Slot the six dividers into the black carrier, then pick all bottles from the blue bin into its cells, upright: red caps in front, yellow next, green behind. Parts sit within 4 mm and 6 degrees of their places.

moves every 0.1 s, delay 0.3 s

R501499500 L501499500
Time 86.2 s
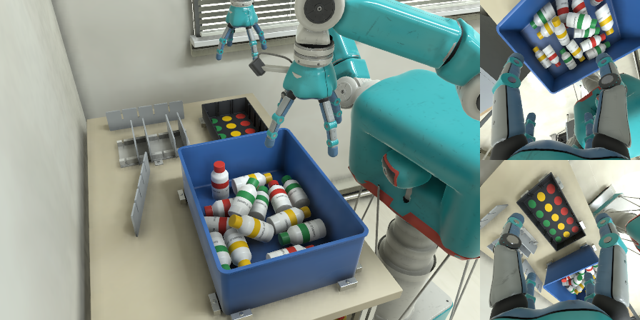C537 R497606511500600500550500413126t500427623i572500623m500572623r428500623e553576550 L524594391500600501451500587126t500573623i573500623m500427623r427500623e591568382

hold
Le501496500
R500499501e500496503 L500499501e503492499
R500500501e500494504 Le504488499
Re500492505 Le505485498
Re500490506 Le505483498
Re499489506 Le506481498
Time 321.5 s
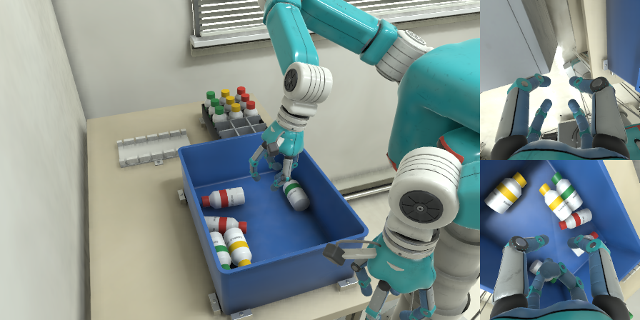C537 R509633403469595492466497594001t500469623i525500623m500483579r475500623e520559475 L547626328501600500428501570043t500528623i528500623m500472623r472500623e611558299

R488535496
R492524498
R496513499
R498505500
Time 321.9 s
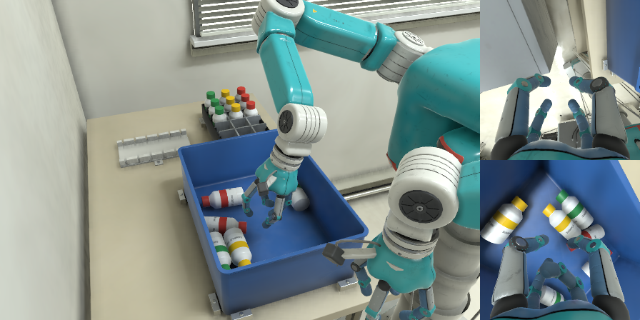C537 R505648392467594491471499596001t500469623i525500623m500483579r475500623e516568463 L547626328501600500428501570043t500528623i528500623m500472623r472500623e611558299

hold
R500499501
R501499501
hold
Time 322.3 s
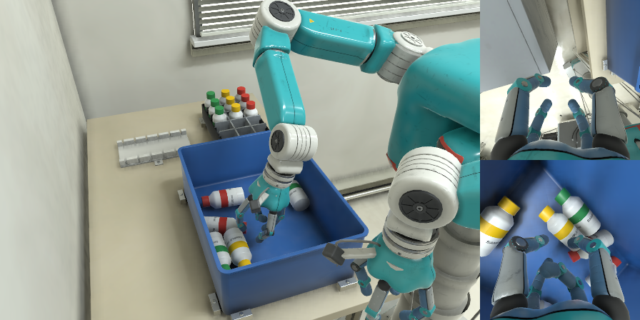C537 R502656391467594490471500596001t500469623i525500623m500483579r475500623e515572461 L547625328501600500428501570043t500528623i528500623m500472623r472500623e611558299

hold
R499502492
R498506483
R497510474500499500500
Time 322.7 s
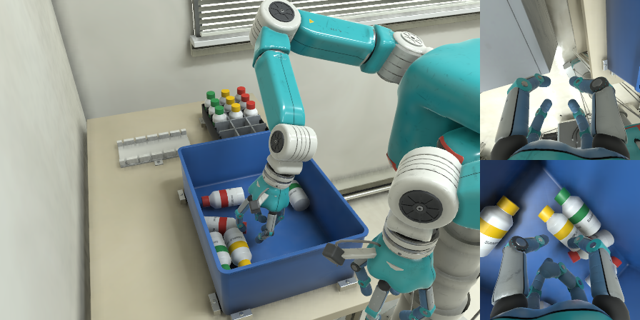C537 R502656392467594490471500596001t500469623i525500623m500483579r475500623e515573461 L547625328501600500428501570043t500528623i528500623m500472623r472500623e611558299

R495513471
R495516477
R494517486
R494515494
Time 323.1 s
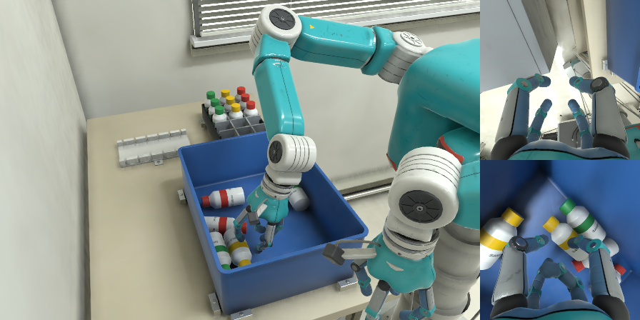C537 R501659385467594490471500596001t500469623i525500623m500483579r475500623e515576455 L547626328501600500428501570043t500528623i528500623m500472623r472500623e611558299

R496512498
R499506499
R500502500
R500499501
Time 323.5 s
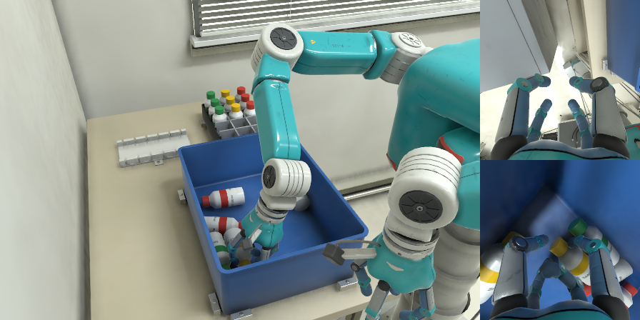C537 R498666378467594490470499596001t500469623i525500623m500483579r475500623e515582447 L547626328501600500428501570043t500528623i528500623m500472623r472500623e611558299

hold
hold
hold
R501497500
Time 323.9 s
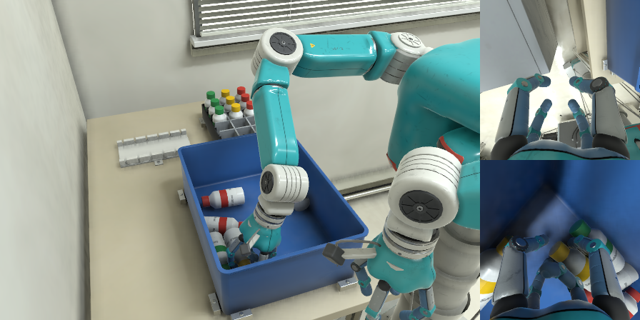C537 R497668377467594490470500595001t500469623i525500623m500483579r475500623e515584447 L547626328501600500428501570043t500528623i528500623m500472623r472500623e611558299

hold
hold
hold
Ri495500501r505500501
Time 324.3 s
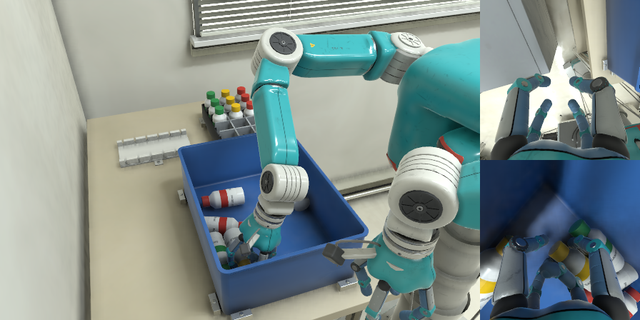C537 R497668378467594490470500596001t500469623i525500623m500483579r475500623e515584447 L547626328501600500428501570043t500528623i528500623m500472623r472500623e611558299

hold
Ri495500501r505500501
Ri495500501r505500501
Ri495500501r505500501
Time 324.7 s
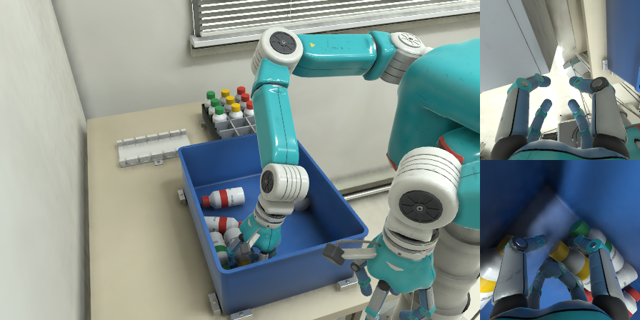C537 R498668377467594490470500596001t500469623i524500623m500483579r476500623e515584447 L547626328501600500428501570043t500528623i528500623m500472623r472500623e611558299

Ri495500501r505500501
Rr506500500
Ri493500500r507500499
Ri493500499r508500498
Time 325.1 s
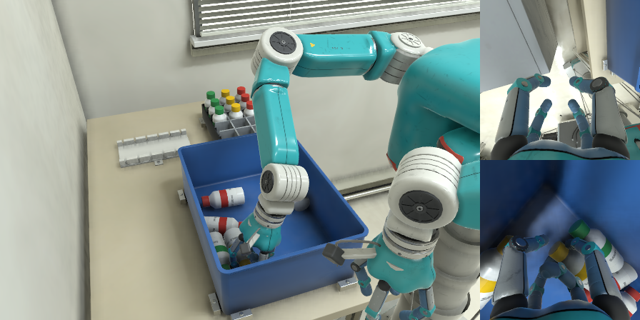C537 R497668377467594490470500596001t500469623i520500625m500483579r481500625e515584447 L547626328501600500428501570043t500528623i528500623m500472623r472500623e611558299

R500499501i492500498
Ri491500497
Rr506500498
R500498501
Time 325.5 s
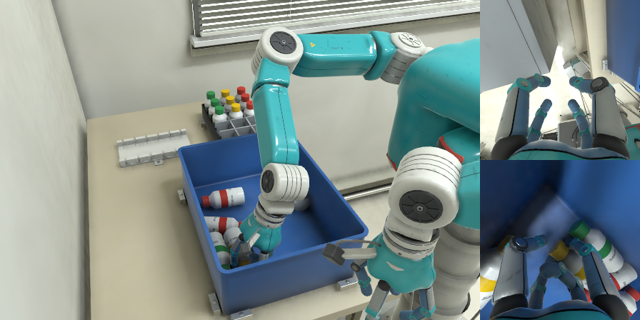C537 R498668377467594490470500595001t500469623i520500628m500483579r483500626e515583447 L547626328501600500428501570043t500528623i528500623m500472623r472500623e611558299

R501490501500503498500
R501481502501505496500
R500475502502505493500
R500474503503503491500
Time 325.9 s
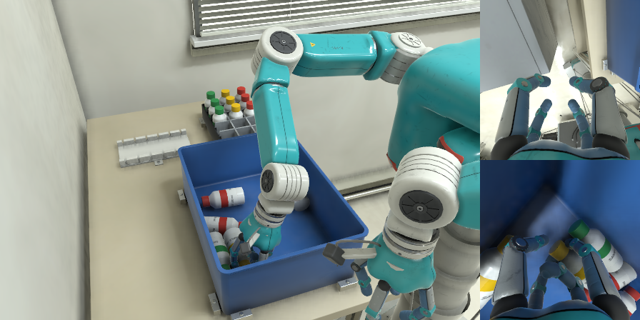C537 R497668378467594490470500596001t500469623i520500628m500483579r483500626e515583447 L547626328501600500428501570043t500528623i528500623m500472623r472500623e611558299

R499476504503501489500
R498480505503499488500
R498483506503496488500
R497485506503494490500
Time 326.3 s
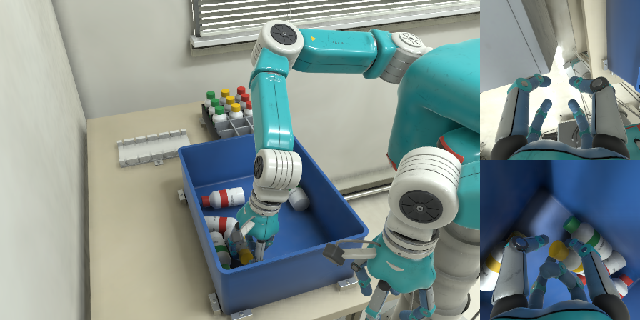C537 R498659379476597495477500597001t500469623i519500628m500483579r482500627e515580449 L547626328501600500428501570043t500528623i528500623m500472623r472500623e611558299

R496486508502494491500
R496486510502493493500
R497486509502495496500
R498486506
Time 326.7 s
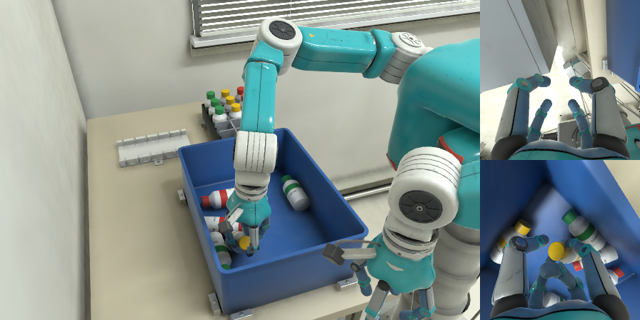C537 R497652381493600498472500596001t500469623i519500628m500483579r482500627e515579450 L547626328501600500428501570043t500528623i528500623m500472623r472500623e611558299

R500490503
hold
R501498501
hold
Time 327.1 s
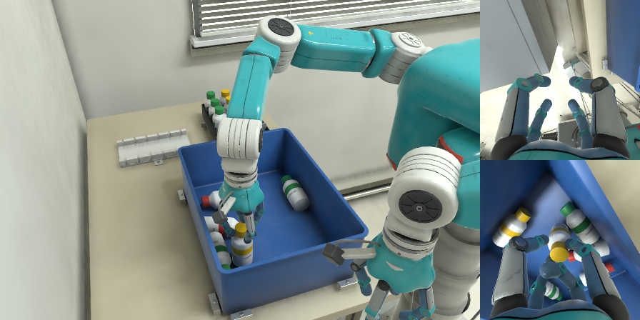C537 R495647384500600500466500594001t500469623i519500628m500483579r482500627e515578452 L547626328501600500428501570043t500528623i528500623m500472623r472500623e611558299

hold
R501495501
R500491501
R501483500e502491500
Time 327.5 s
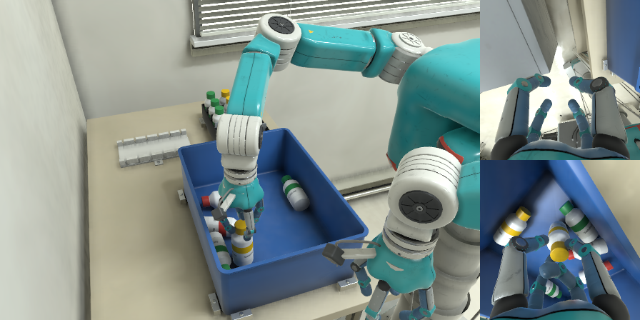C537 R495646385500600500466500594001t500469623i519500628m500483579r482500627e515578453 L547626328501600500428501570043t500528623i528500623m500472623r472500623e611558299

R501475500e503487500
R501465501500501500500e504484503
R501458502500503500500e505481502
R501453505500506500500e507477507
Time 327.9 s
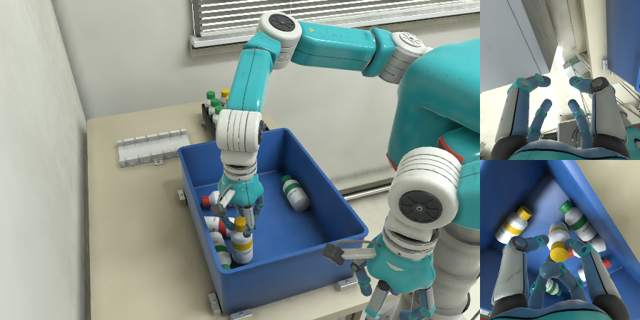C537 R495643385500600500466500594001t500469623i519500628m500483579r482500627e515576453 L547626328501600500428501570043t500528623i528500623m500472623r472500623e611558299

R501453512500508500500
R501459523500509500500
R500467533500510500500
R500478543500511500500
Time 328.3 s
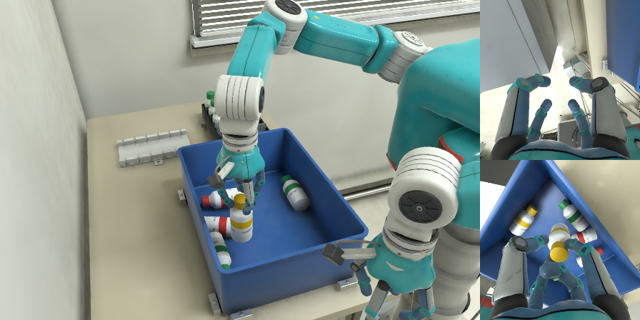C537 R495626386500600500470500595001t500469623i519500628m500483579r482500627e517568455 L547626328501600501428501570043t500528623i528500623m500472623r472500623e611558299

R501487551500511500500
R501494557500511500500
R500498559500510500500
R500500559501510500500e513500552
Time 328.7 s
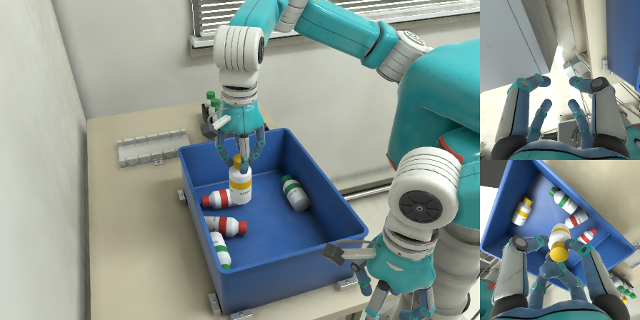C537 R495613399500600500485500599001t500469623i519500628m500483579r482500627e519561467 L547626328501600501428501570043t500528623i528500623m500472623r472500623e611558299

R501499558501510500500e517500549
R501499558500510500500
R500500559500510500500
R500499559501510500500
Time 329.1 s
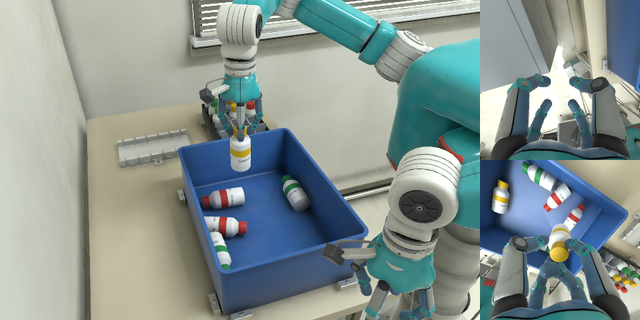C537 R495612424500600500501500600001t500469623i519500628m500483579r482500627e523560491 L547625328501600501428501570043t500528623i528500623m500472623r472500623e611558299

R501499558501510499500
R501499558500510499500
R500500558500510500500
R500500559500510500500
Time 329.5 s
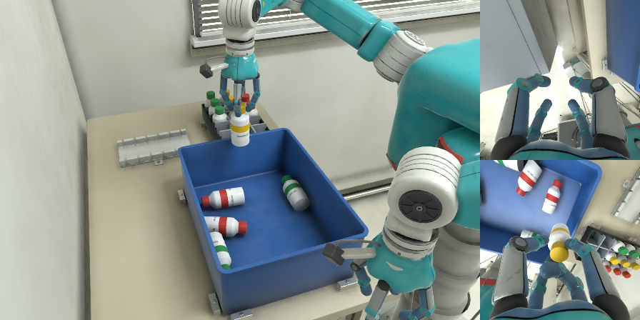C537 R495612449499600500516500599001t500469623i519500628m500483579r482500627e532563511 L547625328501600501428501570043t500528623i528500623m500472623r472500623e611558299

R501500557501510500500
R500501554501509500500
R500504548500508500500
R500507539500507500500
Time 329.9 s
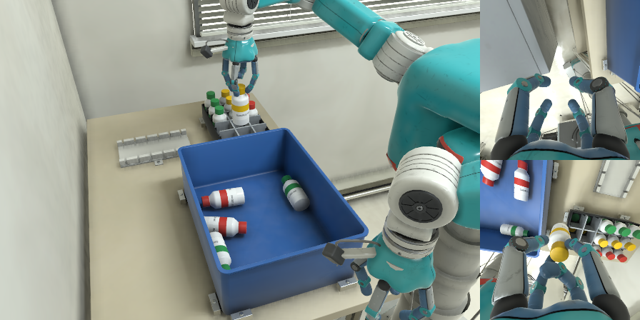C537 R495613474500600499530501595001t500469623i519500628m500483579r482500627e545568527 L547625328501600501428501570043t500528623i528500623m500472623r472500623e611558299

R501509529501505500500
R501510518501503500500
R500509509
R500505504500501501500
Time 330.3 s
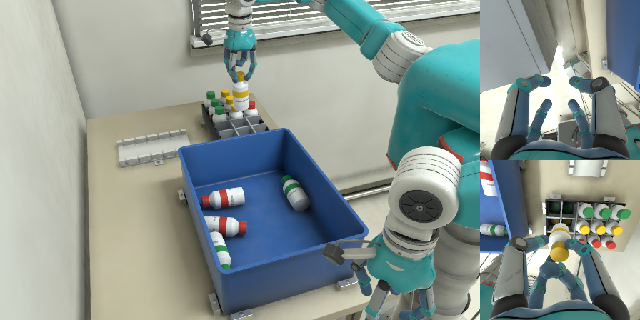C537 R495615495500600500542500591001t500469623i519500628m500483579r482500627e555572535 L547625328501600500428501570043t500528623i528500623m500472623r472500623e611558299

R501502501
hold
R501499500
hold
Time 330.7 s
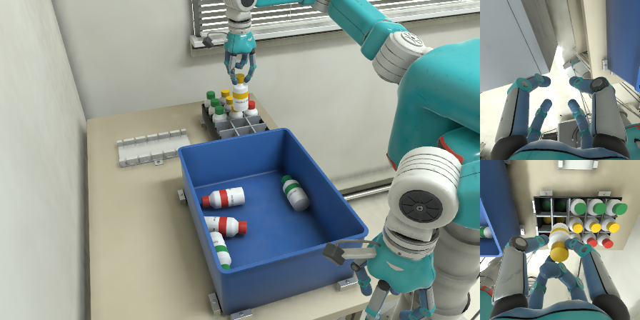C537 R495620500500600500545500589001t500469623i519500628m500483579r482500627e558573536 L547626328501600500428501570043t500528623i528500623m500472623r472500623e611558299

hold
hold
R501499500
hold
hold
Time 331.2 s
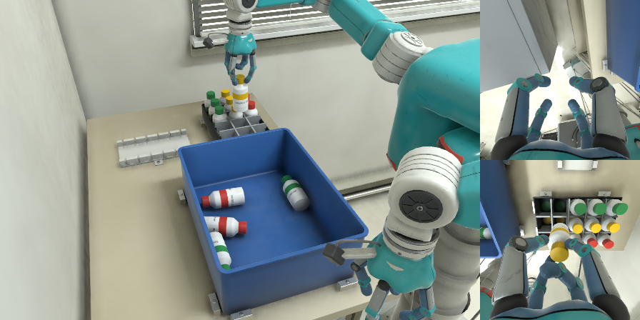C537 R495620500500600500545500589001t500469623i519500628m500483579r482500627e558573536 L547625328501600500428501570043t500528623i528500623m500472623r472500623e611558299

hold
R501505500
R500512500
R500515500
R500514500
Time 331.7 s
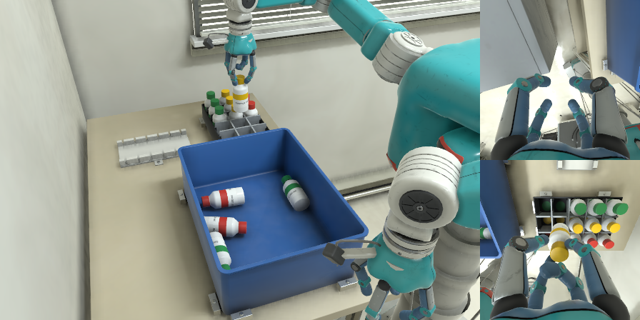C537 R495620500499600500545500589001t500469623i519500628m500483579r482500627e558573536 L547625328501600500428501570043t500528623i528500623m500472623r472500623e611558299

R501513500
R501512500e499504501
R500510500
R500509500499500500500
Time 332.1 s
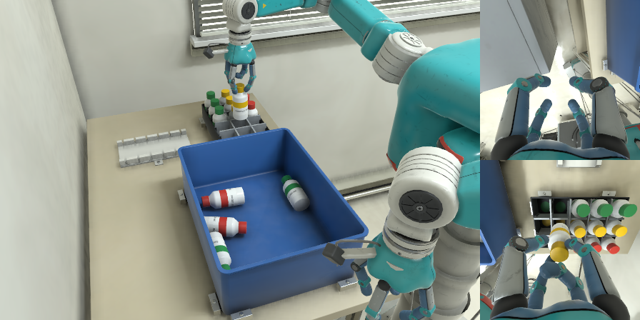C537 R495627500500600500545500589001t500469623i519500628m500483579r482500627e558573536 L547626328501600500428501570043t500528623i528500623m500472623r472500623e611558299

R501509501
R501507500
R501503500
hold
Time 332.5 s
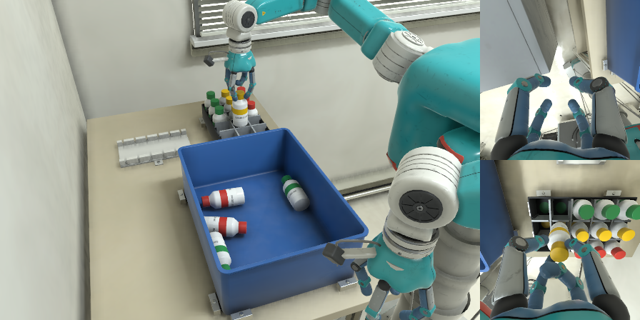C537 R495633500500600500545500589001t500469623i519500628m500483579r482500627e558574537 L547626328501600500428501570043t500528623i528500623m500472623r472500623e611558299

hold
hold
R501509501499500501500
R501520502498500501500
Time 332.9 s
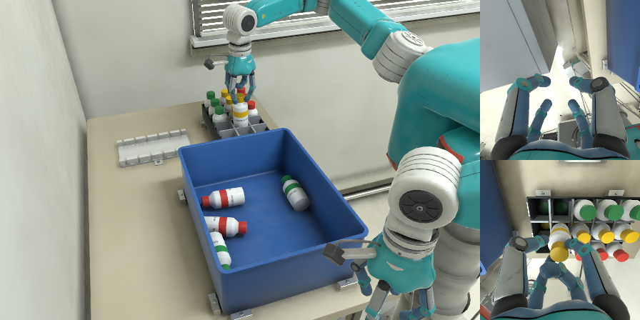C537 R495634500500600500545500589001t500469623i519500628m500483579r482500627e558574537 L547626328501600500428501570043t500528623i528500623m500472623r472500623e611558299

R502525502498500501500
R502526502498500501500
R501523501498500501500
R501518501
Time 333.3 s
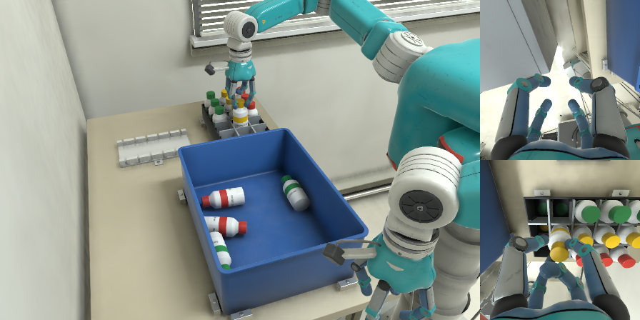C537 R495640500499600498545502589001t500469623i519500628m500483579r482500627e558574537 L547625328501600500428501570043t500528623i528500623m500472623r472500623e611558299

R501509501
hold
hold
hold
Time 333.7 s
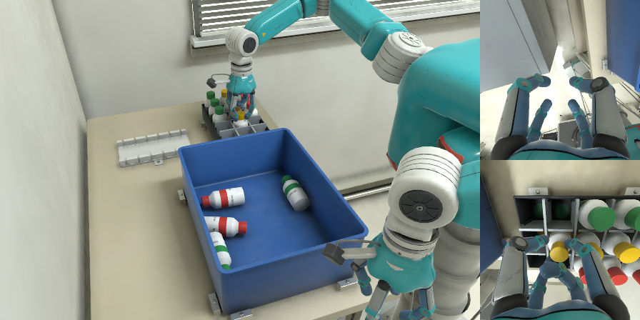C537 R496650501498600496545504589001t500469623i519500627m500483579r482500627e557574536 L547625328501600500428501570043t500528623i528500623m500472623r472500623e611558299

Ri505500500r495500500
hold
Rr495500500
Ri504500499r495500499
R501499500i504500499r496500499
Ri505500499r496500499
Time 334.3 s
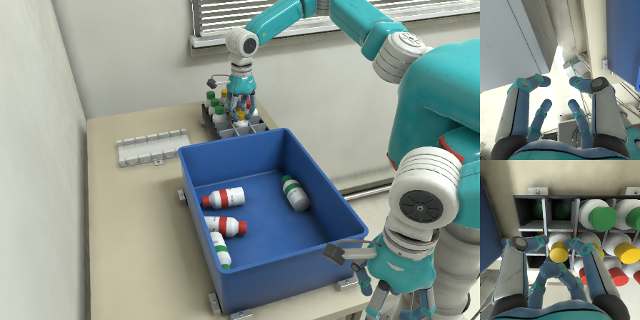C537 R496650501498600496545504589001t500469623i521500627m500483579r479500627e557574536 L547626328501600500428501570043t500528623i528500623m500472623r472500623e611558299

Ri503500499r498500499
Ri501500499r499500499
Ri500500499r500500499
Ri499500498r501500498
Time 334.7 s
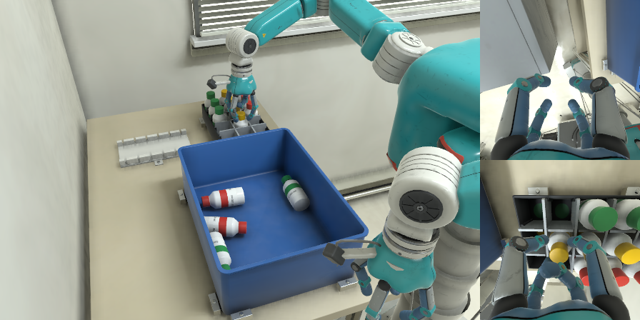C537 R496650501498600496545504589001t500469623i525500626m500483579r475500626e557574536 L547625328501600500428501570043t500528623i528500623m500472623r472500623e611558299

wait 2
R500487500i499500499
R500473500
R501459498500499500500
R500452493500495500500
R497463474501483501500
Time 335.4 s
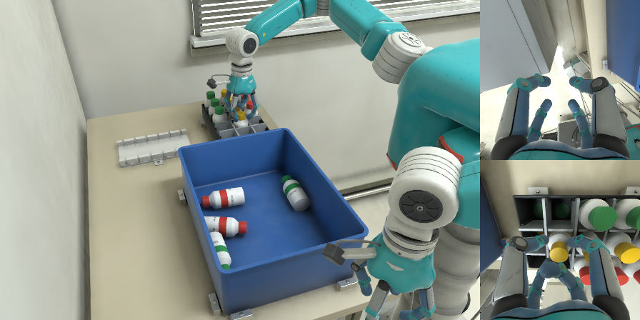C537 R496648500498600496545504589001t500469623i525500624m500483579r475500623e557574537 L547626328501600500428501570043t500528623i528500623m500472623r472500623e611558299

R495480454502472501500
R493493443502466500500
R492498442501464500500
R493500442501463501500
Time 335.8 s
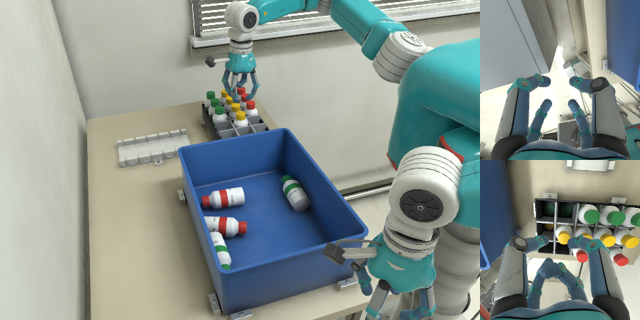C537 R495632496498600496535505594001t500469623i525500623m500483579r475500623e557573536 L547625328501600500428501570043t500528623i528500623m500472623r472500623e611558299

R494501441501464501500e465490464
R493501441501464500500
R492499441501463500500
R493500442500464500500
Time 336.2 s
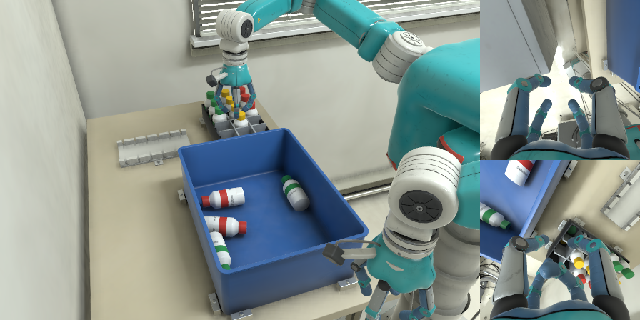C537 R491630471499600498482502598001t500469623i525500623m500483579r475500623e541570525 L547626328501600500428501570043t500528623i528500623m500472623r472500623e611558299

R493500442500464501500
R493500441500464501500
R494501441500464500500e480501448
R494504444500465500500
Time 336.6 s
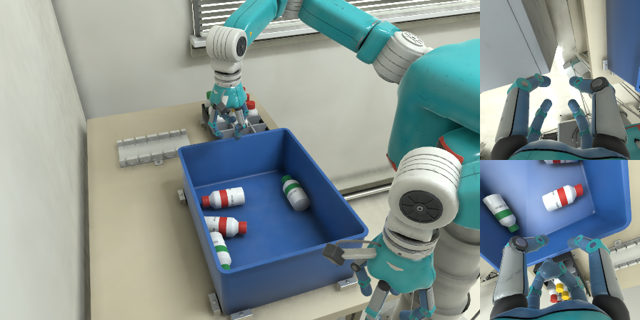C537 R488631445500600499434500575001t500469623i525500623m500483579r475500623e527567506 L547625328501600500428501570043t500528623i528500623m500472623r472500623e611558299

R494509448500467500500
R496523464500477500500
R498535480500487501500
R499538493500494501500
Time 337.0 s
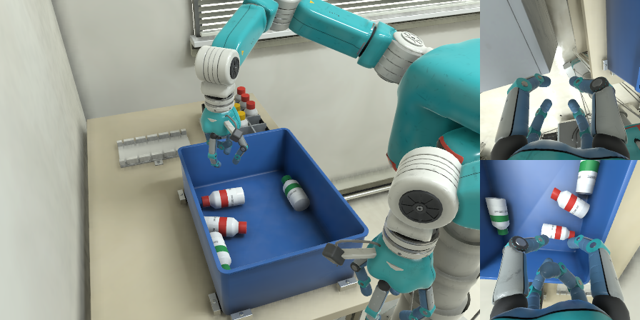C537 R484632420500600500405500531001t500469623i525500623m500483579r475500623e518568483 L547625328501600500428501570043t500528623i528500623m500472623r472500623e611558299

R500533499
R501522500499500500500
R501512501
R501505501
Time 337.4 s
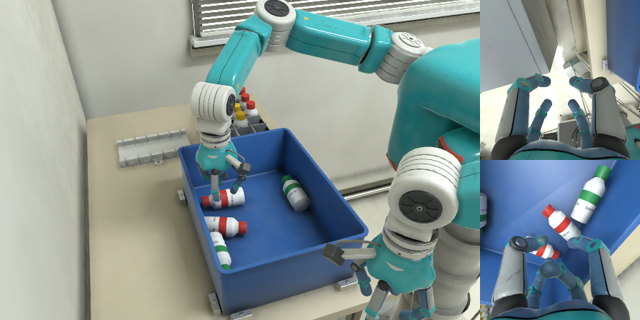C537 R483646409500600501400500507001t500469623i525500623m500483579r475500623e514576472 L547626328501600500428501570043t500528623i528500623m500472623r472500623e611558299

hold
R501499500
hold
hold
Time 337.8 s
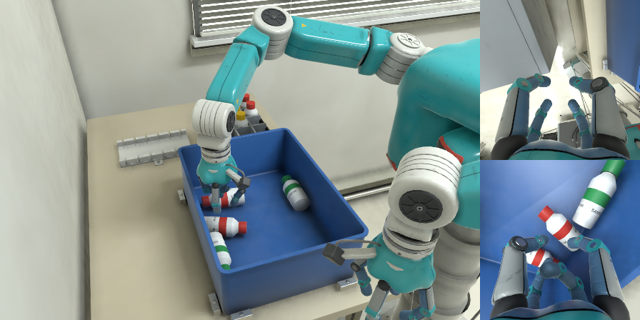C537 R483653409500600500400500507001t500469623i525500623m500483579r475500623e513579472 L547625328501600500428501570043t500528623i528500623m500472623r472500623e611558299

R508503498
R517509495
R524514493e500499495
R526517491e500500494
